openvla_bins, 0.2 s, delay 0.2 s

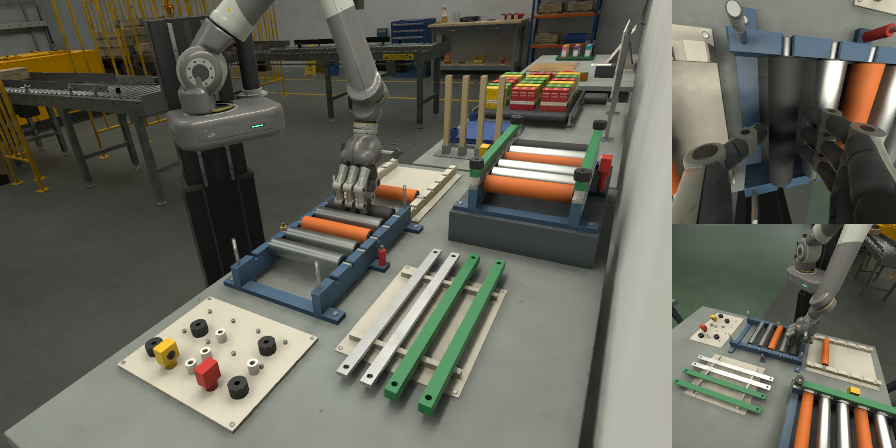R 63 -54 1135, -5 97 25, -54 18 -82, 45, tips 0 -35 176, 30 33 178, 0 33 178, -30 33 178. Base. Camera 538, -8 -89 -45

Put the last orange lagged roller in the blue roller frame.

133 113 132 131 129 126 75 128 128 128 128 128 128 128 128 128 128 128 128 128 128 128
